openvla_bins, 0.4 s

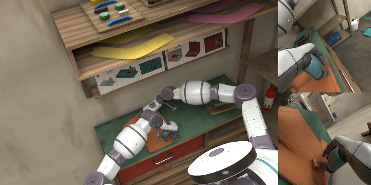R 51 164 1788, -19 48 86, -87 32 -38, 22, tips 21 37 153, 30 79 155, 6 79 155. L 185 281 1637, 3 72 69, -92 29 -26, 20, tips 21 -38 153, 30 -79 155, 6 -78 155. Base. Camera 2185, -14 -74 -66

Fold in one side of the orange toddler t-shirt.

114 134 124 121 128 138 48 128 128 128 128 128 128 128 128 128 116 132 126 127 126 130 44 128 128 128 128 128 128 128 128 128 128 128 128
